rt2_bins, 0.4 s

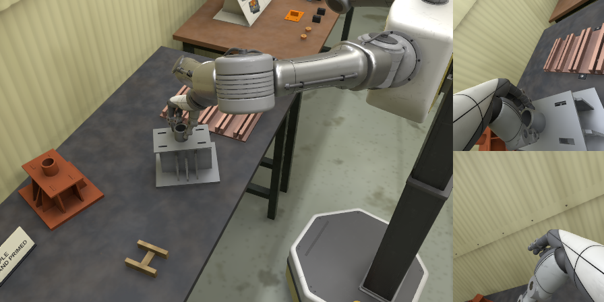R 656 -32 502, 13 88 -46, 99 -10 10, 104, tips 9 -10 133, 25 112 135, 7 113 135, -11 113 131. L 538 420 169, 7 26 -96, -96 29 0, 32, tips 14 -26 134, 26 -74 135, 8 -74 135, -11 -41 63. Camera -120 1122 1037, 41 -58 -71, -82 -58 0

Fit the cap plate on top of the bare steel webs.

0 128 128 128 128 128 128 0 128 128 128 128 128 128 128 128 128 128 128 128 133 115 114 128 129 125 213 128 128 128 128 128 128 128 128 128 128 128 128
